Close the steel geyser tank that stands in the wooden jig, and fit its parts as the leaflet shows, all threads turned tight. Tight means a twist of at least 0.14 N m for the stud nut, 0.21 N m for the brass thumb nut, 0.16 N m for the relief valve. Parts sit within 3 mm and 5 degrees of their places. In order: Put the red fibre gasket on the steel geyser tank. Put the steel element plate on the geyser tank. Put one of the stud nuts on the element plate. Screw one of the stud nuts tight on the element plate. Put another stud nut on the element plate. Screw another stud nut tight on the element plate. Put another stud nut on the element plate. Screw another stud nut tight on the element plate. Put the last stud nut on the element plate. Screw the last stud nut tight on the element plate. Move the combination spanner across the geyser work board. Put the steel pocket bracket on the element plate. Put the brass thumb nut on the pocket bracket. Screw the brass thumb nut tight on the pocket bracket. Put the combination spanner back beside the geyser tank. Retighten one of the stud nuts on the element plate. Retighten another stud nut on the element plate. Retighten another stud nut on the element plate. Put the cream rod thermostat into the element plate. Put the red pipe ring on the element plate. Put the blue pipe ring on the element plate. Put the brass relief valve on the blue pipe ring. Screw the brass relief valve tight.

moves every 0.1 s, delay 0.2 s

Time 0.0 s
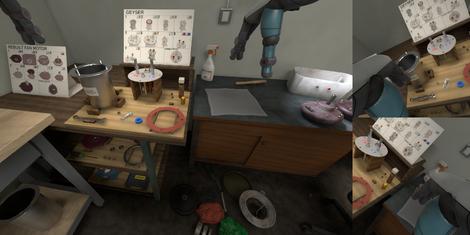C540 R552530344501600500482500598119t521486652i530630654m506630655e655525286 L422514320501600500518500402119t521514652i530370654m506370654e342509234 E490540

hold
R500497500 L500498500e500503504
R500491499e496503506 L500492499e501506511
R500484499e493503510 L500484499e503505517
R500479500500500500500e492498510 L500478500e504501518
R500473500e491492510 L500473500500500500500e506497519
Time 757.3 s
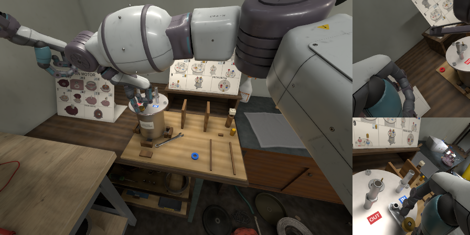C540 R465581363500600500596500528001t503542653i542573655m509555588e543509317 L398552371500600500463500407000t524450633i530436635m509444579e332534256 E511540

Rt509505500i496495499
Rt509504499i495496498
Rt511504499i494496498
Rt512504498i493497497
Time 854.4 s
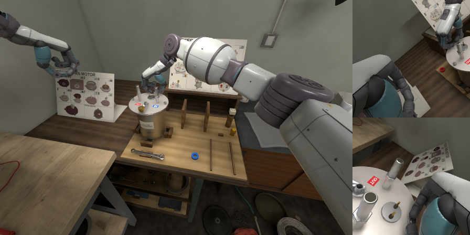C540 R471588404500600500402500520003t524538633i527569636m509554593e571546319 L398552371500600500463500407000t524451633i528435635m509446585e332534256 E511540

Rt502516493i503487492
Rm500500496
Rt502516493i502485492m500500496
Rm500500496
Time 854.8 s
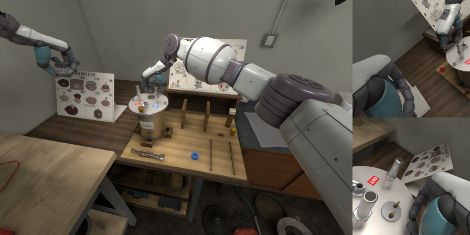C540 R471588405500600500402500521000t524542633i532568635m509554588e571545319 L398552371500600500463500407000t524451633i528435635m509446585e332534256 E511540

Ri500485491m500500496
hold
R500501500m500500496
hold
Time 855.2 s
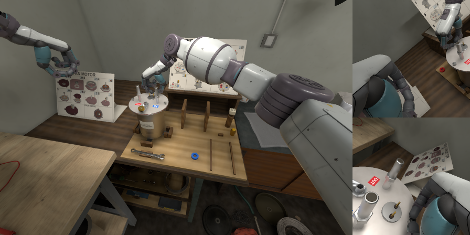C540 R471588404500600500402500520000t523542633i527569636m509554584e571546319 L398552371500600500463500407000t524451633i528435635m509446585e332534256 E511540

R500501499
Rm500501498
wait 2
R500501500
hold
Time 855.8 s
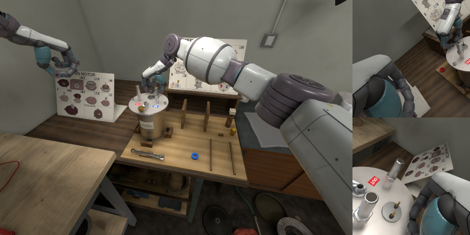C540 R471588404500600500402500520000t523542633i527569636m509555579e572546319 L398552371500600500463500407000t524451633i528435635m509446585e332534256 E511540

hold
R500501500500507500500
R500501501500514500500
R501501501500518500500
R501501501500517500500
R500501501501511500500
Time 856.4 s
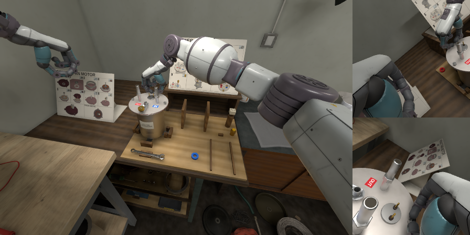C540 R471588404500600500405500533000t522542633i527569636m509555579e575544319 L398552371500600500463500407000t524451633i528435635m509446585e332534256 E511540

hold
R500501500500501500500
hold
R500501500500501500500
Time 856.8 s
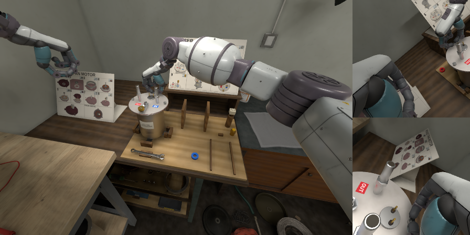C540 R471588405500600500410499544000t522542633i527569636m509555579e578543318 L397552371500600500463500407000t524451633i528435635m509446585e332534256 E511540

R500501501500507500500e504494499
R500501501500512500500
R500501500500510500500
R500501500
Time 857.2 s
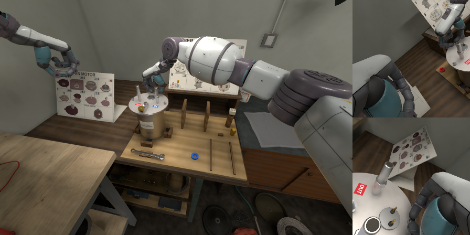C540 R472588405500600500413500550000t522541633i527569636m509555579e578542318 L398552371500600500463500407000t524451633i528435635m509446585e332534256 E511540

Rt506516492m500501499
hold
R500501500500501500500
R500501500500506500500
R500501500500510500500
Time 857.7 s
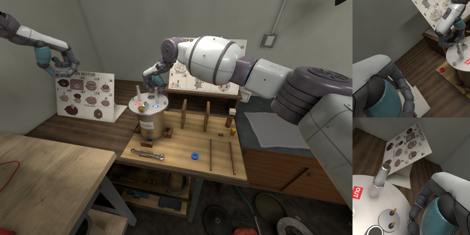C540 R472588405499600500417499555001t522541633i527569636m509556578e580541318 L398552371500600500463500407000t524451633i528435635m509446585e332534256 E511540

R500501500500508500500
hold
hold
R500501500500506500500e501492500
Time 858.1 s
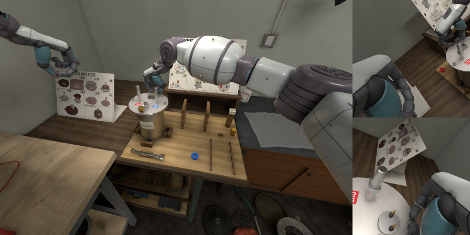C540 R472588405499600500422500563001t522541633i527569636m509556578e581539317 L398552371500600500463500407000t524451633i528435635m509446585e332534256 E511540

R500501500500511500500
hold
R500501500500503500500
hold
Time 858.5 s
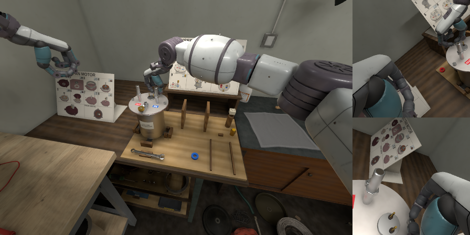C540 R472588405499600500429500570001t522541633i527569636m509556578e581537317 L398552371500600500463500407000t524451633i528435635m509446585e332534256 E511540

hold
Rt505513494i502488493
Rt502504498i501496498
Rt500499500i500501500
hold
Rt500499500
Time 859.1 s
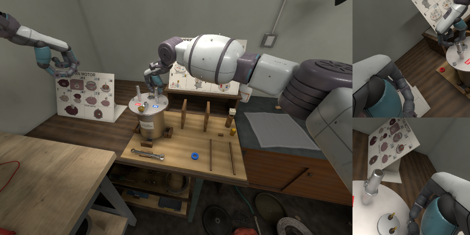C540 R472588405499600500429500570002t522540633i527569636m509556578e581537317 L398552371500600500463500407000t524451633i528435635m509446585e332534256 E511540

Rt501498500i500501500
Rt501496500i500504500
Rt501492501i499510500m500499504
Rt501493500i498511500m500498508
Rt501498500i499506500m500498509
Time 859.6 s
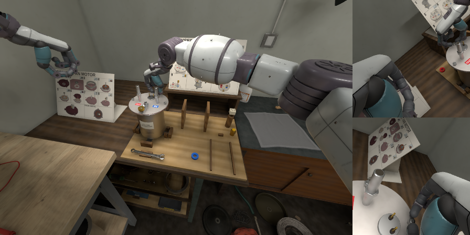C540 R472589405500600500429500570009t522536633i527575636m509555579e581537317 L398552371500600500463500407000t524451633i528435635m509446585e332534256 E511540

Rt501502500m500500508
Rt501504500m500501506
Rm500501504
hold
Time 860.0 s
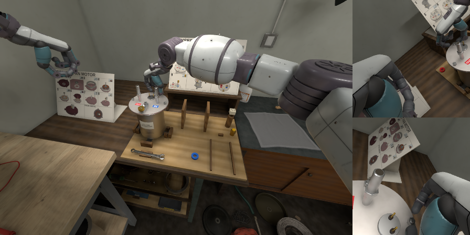C540 R472589405500600500429500570013t523534634i526581636m509554589e581537317 L398552371500600500463500407000t524451633i528435635m509446585e332534256 E511540

Rm500500501
hold
Rm500500501
R499499500500499499500i500498500
R499499499500493499500t500500499i500498499
R498498499500486500500t501503498i501496498m500500498
R499499500500483500500t500499500i500499500m499500500
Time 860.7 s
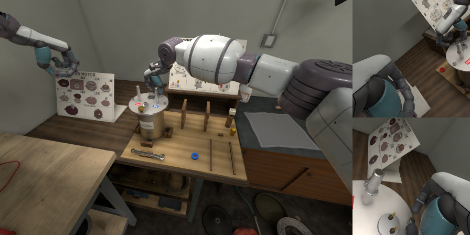C540 R472588405500600500428500569010t524537633i526580636m509554593e581537317 L398552371500600500463500407000t524451633i528435635m509446585e332534256 E511540

R499499500500483500500t500502500i500498500m500500499
R499500500500483500500t500500501i500501501m500500501 Lt501498500
R498501500500482500500e489508502
R498500499500482500500
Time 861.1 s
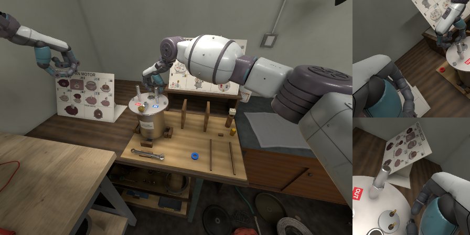C540 R471588404500600500415500553008t524537633i526578635m508554592e579541318 L398552371500600500463500407000t524451633i528435635m509446585e332534256 E511540

R499500499500483500500
R500500499500483500500 Lt500499499
R499501499500482500500
R499501500500482500500
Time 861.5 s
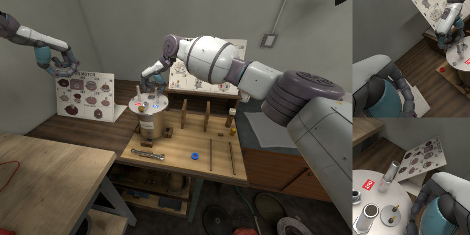C540 R471588404500600501403500526008t524538633i527578635m509554593e572545319 L398552371500600500463500407000t524451633i528434635m509446585e332534256 E511540

R499501500499484500500
R500501500499490499500
hold
hold
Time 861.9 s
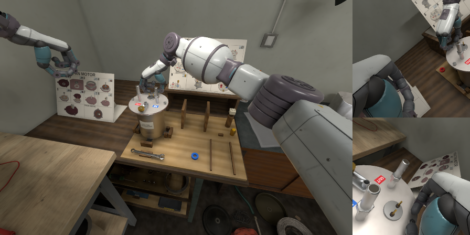C540 R471588404499600500400499502008t524538633i527578635m509554593e565547320 L398552371500600500463500407000t524451633i528434635m509446585e332534256 E511540

Ri500498500
R500501500i500495500
Ri500495500
R500501500i501495500
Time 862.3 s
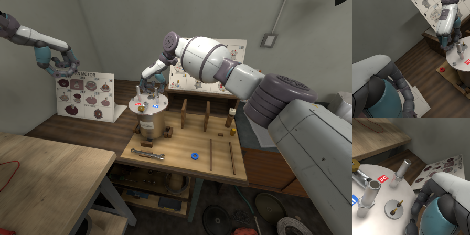C540 R471588404500600500400500500008t524538633i527577635m509554593e564546320 L398552371500600500463500407000t524451633i528434635m509446585e332534256 E511540

Ri501495500
Ri501495500
Ri500495500
Rt500501500i500499500
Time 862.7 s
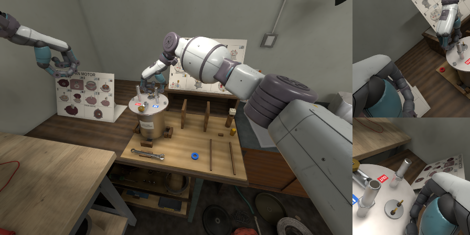C540 R471588404500600500400500500005t524538633i527571636m509554593e564546320 L398552371500600500463500407000t524451633i528434635m509446585e332534256 E511540

Rt501507498i501496497m500500498
Rt501512495i502491494m500499496
Rt501514494i502489493
Rt501512495i502490494m500500496
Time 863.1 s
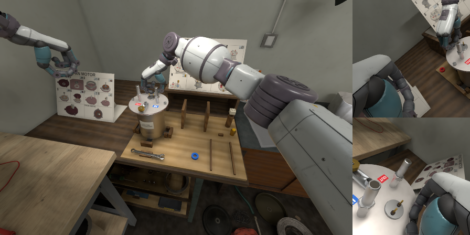C540 R471588404500600500400500501002t524539633i528568635m509554591e564546320 L398552371500600500463500407000t524451633i528434635m509446585e332534256 E511540

Ri502490495m500500496
Rt501513495i502489494m500500496
Rt501515493i502487492m500500496
Rt501517492i502485491m500500496
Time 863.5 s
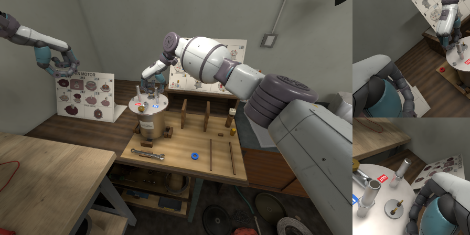C540 R471588404500600500400500501001t525540633i528568635m509554585e564546320 L398552371500600500463500407000t524451633i528434635m509446585e332534256 E511540

Rm500500496
Ri501485491
Rt502517492m500501498
hold
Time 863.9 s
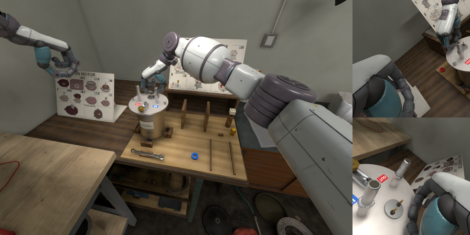C540 R471588404500600500400500501000t523540633i530567635m509554581e564546320 L398552371500600500463500407000t524451633i528434635m509446585e332534256 E511540

Rt504517492m500502498
Rt504515493i501487492
Rt504516493
Rt505517492i502486492
hold
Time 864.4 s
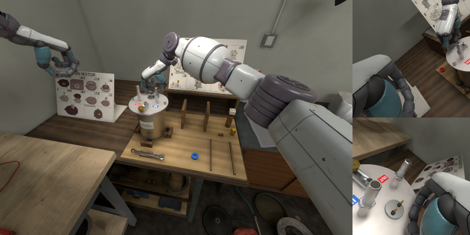C540 R471588404500600500400500501001t522540633i528567635m509556578e565547320 L398552371500600500463500407000t524451633i528434635m509446585e332534256 E511540

R500501500
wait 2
R501501500500508500500e512495499
R501501501500516500500
R501501501500519500500
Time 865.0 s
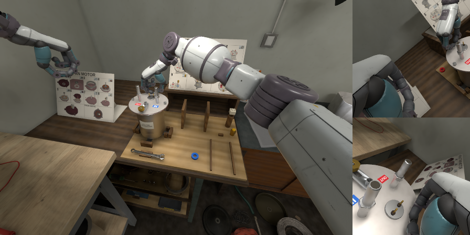C540 R471588404500600500400500504001t522540634i527568636m509556578e566546320 L398552371500600500463500407000t524451633i528434635m509446585e332534256 E511540

R501501501500518500500
R501501501500512500500
hold
hold
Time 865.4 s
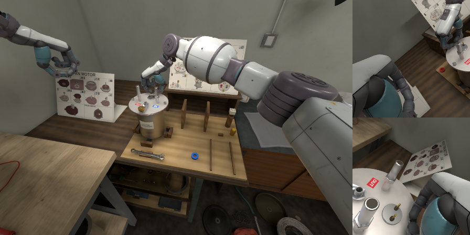C540 R471588404500600500404501527001t522540633i527568636m509556578e573544319 L398552371500600500463500407000t524451633i528434635m509446585e332534256 E511540

hold
R501501501500506500500
R502501501500511500500
hold
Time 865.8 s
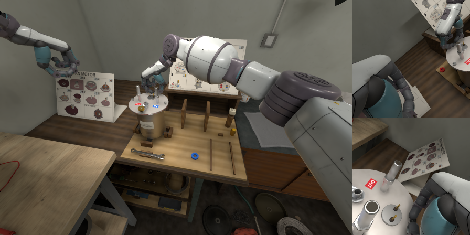C540 R471588404500600500405500531001t522541633i527568636m509556578e574544319 L398552371500600500463500407000t524451633i528434635m509446585e332534256 E511540

R501501501501503500500
hold
R501501501500501500500
hold
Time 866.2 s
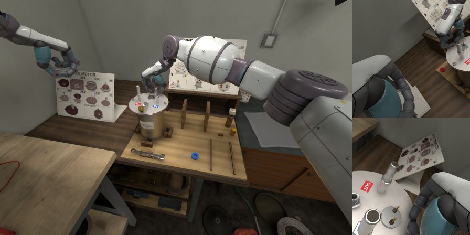C540 R471588404500600501407500537001t522541633i527568636m509556578e576543319 L398552371500600500463500407000t524451633i528434635m509446585e332534256 E511540

R501501501500501500500
R501501501500505500500
R501501501500509500500
R501501501500508500500
hold
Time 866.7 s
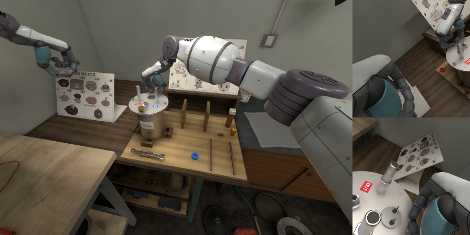C540 R471588404500600500409500541001t522541633i527568636m509556578e577542318 L398552371500600500463500407000t524451633i528434635m509446585e332534256 E511540

hold
R501501501500505500500e504494499
R501501501500509500500t507517492e505491499
R501501501500508500500
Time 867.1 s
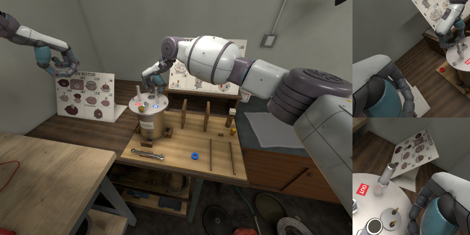C540 R471588404500600500411500546001t522541633i527568636m509556578e578541318 L398552371500600500463500407000t524451633i528434635m509446585e332534256 E511540

hold
hold
hold
R501501501500505500500
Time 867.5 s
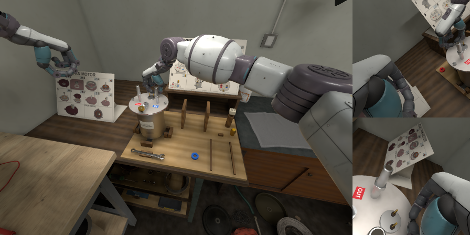C540 R471588404500600500415500553001t522541633i528568636m509556578e579539318 L398552371500600500463500407000t524451633i528434635m509446585e332534256 E511540

R501501501500510500500
R500501500500508500500
hold
hold
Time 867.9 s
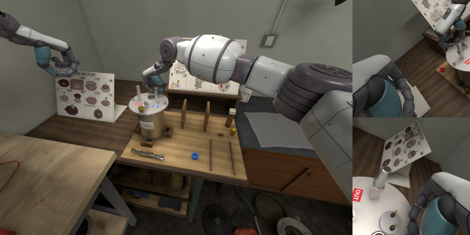C540 R471588404500600500420500560001t522541633i528568636m509556578e580538318 L398552371500600500463500407000t524451633i528434635m509446585e332534256 E511540

hold
R501501500500506500500
R501501500500510500500
R501501500500508500500
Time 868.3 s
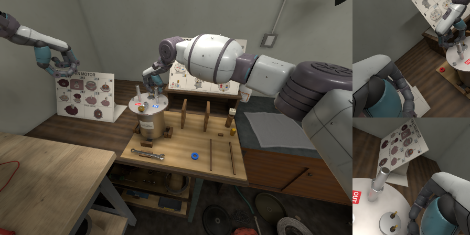C540 R471588404500600500421500561001t522541633i528568636m509556578e580538318 L398552371500600500463500407000t524451633i528434635m509446585e332534256 E511540

hold
hold
Rt506513494i502489493
Rt502504498i500496498
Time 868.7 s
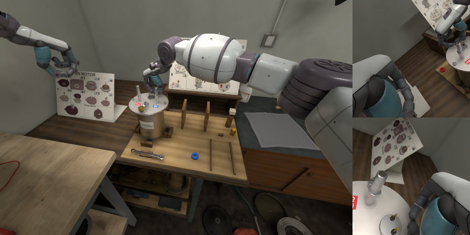C540 R471588404500600500426500568001t522541634i528568637m509556578e581536317 L398552371500600500463500407000t524451633i528434635m509446585e332534256 E511540

Rt500499500i500501500
hold
Rt500498500i500501500
Ri500501500
Rt500496500i500503500
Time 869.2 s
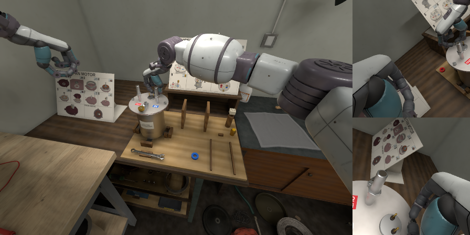C540 R472588404500600500427500568003t522540633i527569637m509556578e581536317 L398552371500600500463500407000t524451633i528434635m509446585e332534256 E511540

R499500500t501494500i499509499m500499504
Rt501494500i498511499m500498509
Rt502498500i499507499m500498509
Rt501501500m500500508
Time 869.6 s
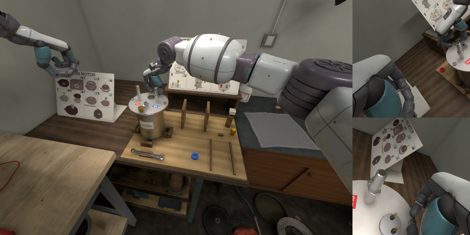C540 R471588404500600500427500568012t523534633i526578636m509555583e581536317 L398552371500600500463500407000t524451633i528434635m509446585e332534256 E511540

Rt501502500m500500506
Rt500502500
Rm500500502
hold
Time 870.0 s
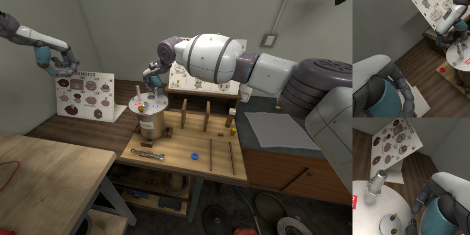C540 R471588404500600500427500568011t524535633i526580635m509554592e581536317 L398552371500600500463500407000t524451633i528434635m509446585e332534256 E511540

hold
R503489499 Lt501500500i501500500m500500501
R509478496500501500500e509486497 Lt500505500i499494500m500500503
R524476488501504500500e527482491 Lt500512502i498487500m500500507
R538481480500506500500e543484484 Lt500512501i498486500m500500507
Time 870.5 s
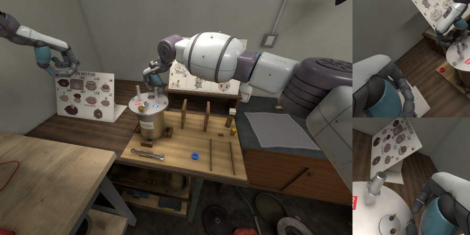C540 R473584403500600500427500568011t524536633i526580635m509554592e583534316 L398552371500600500463500407000t524453633i528433635m509446586e332534255 E511540

R548486476500507500500e548487481 Lt500508500
R550487475499507500500e550490477 L503500500t500502499i499497500
R550489475499508500500e550490474 L510505503500499500500
R550489475499508500500e547492473 L519512507500497500500
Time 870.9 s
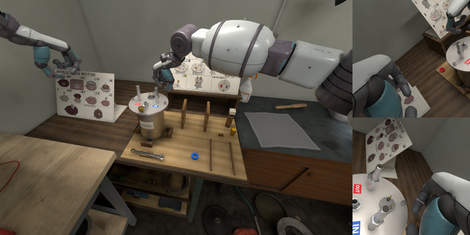C540 R491577394500600501434499575011t524536633i526580635m509554592e602528309 L398552371500600500463500407011t524464633i526419635m509446593e332534256 E511540

R550487475499508500500e546491470 L530516510500496500500
R551487475499508500500e544491468 L538519512500495501500
R551488475499508500500e540492468 L542522513500495501500
R550489475499507500500e539495466 L544523513500495500500
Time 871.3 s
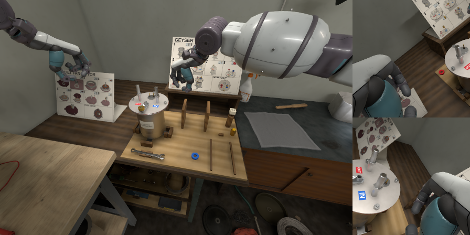C540 R512572384500600501444499583011t524536633i526580635m509554592e622524297 L409558375500600500469500405010t524463633i526419635m509446593e334532262 E511540

R550489475499507499500e537496466 L544524514500494500500
R550488475499508499500e535497464 L543523514501494500500
R550487476499508500500e533495462 L541522513501494500500
R550488475499508500500e532496460 L538523511501494500500
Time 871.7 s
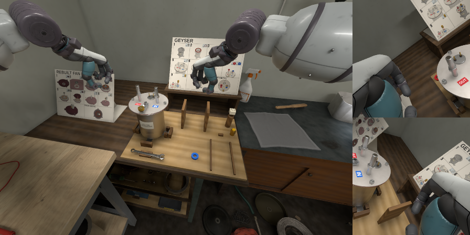C540 R531568374500600501452499588011t524536633i526580635m509554592e634523285 L425566380500600499476499403010t524463633i526420635m509446593e338529272 E511540

R550488475499507500500e531498458 L533521510501495500500
R550488475499507500500e527499459 L527521508500497500500
R550489475499508499500e526502458 L518520506
R549488475500508499500e524500456 L511517504
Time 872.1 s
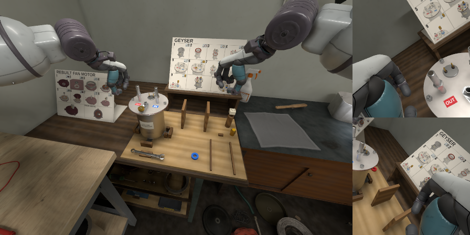C540 R554562363500600500463500593011t524536633i526580635m509554592e651522264 L442577385499600499484499401010t524463633i526420635m509446593e347526287 E511540

R549487475500508500500 L505510502
R549487475499508500500
R550488475499508500500
R550489475499507499500e516504455
